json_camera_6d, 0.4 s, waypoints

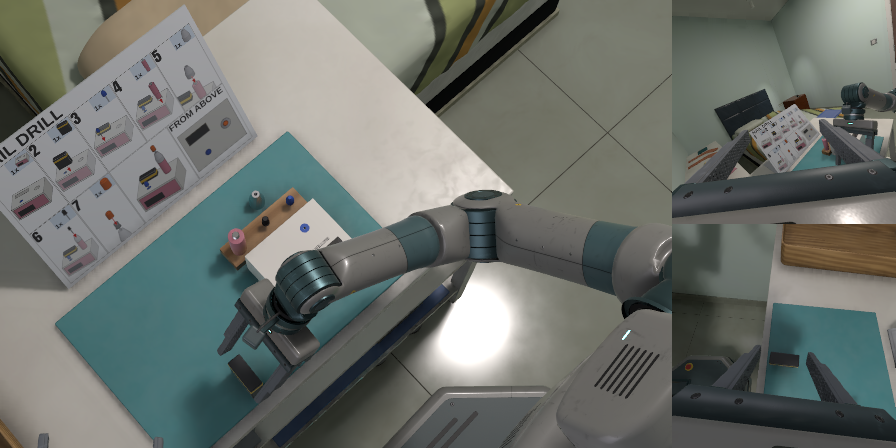R -141 226 1621, -40 57 72, -62 -74 24, 84. L -293 278 1311, -1 -92 39, 98 7 20, 128. Camera 1721, 1 -32 -95
{"right": {"position": [-0.141, 0.226, 1.621], "rotation": [-0.673, 0.354, -0.650, -0.625, -0.742, 0.244], "gripper": 0.084}, "left": {"position": [-0.293, 0.278, 1.311], "rotation": [0.216, -0.378, -0.900, 0.976, 0.074, 0.204], "gripper": 0.128}}

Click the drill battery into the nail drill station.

{"right": {"position": [-0.142, 0.234, 1.656], "rotation": [-0.665, 0.365, -0.651, -0.637, -0.732, 0.241], "gripper": 0.084}, "left": {"position": [-0.293, 0.277, 1.311], "rotation": [0.218, -0.378, -0.900, 0.976, 0.074, 0.205], "gripper": 0.128}}
